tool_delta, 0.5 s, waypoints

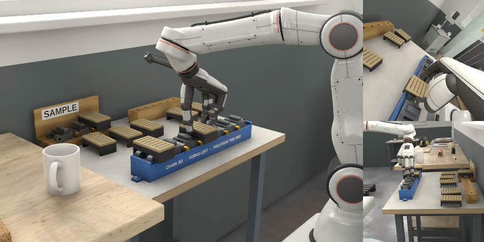R 61 442 1298, 0 100 -1, 67 1 74, 53, tips 21 28 176, 33 103 178, 9 102 178, -15 61 79, -31 59 73. Base. Camera 538, 1 32 95, 100 -2 0

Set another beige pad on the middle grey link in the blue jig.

R500500500500500500506t500496500i500503500m500503500r500501500l501500500 B500500500
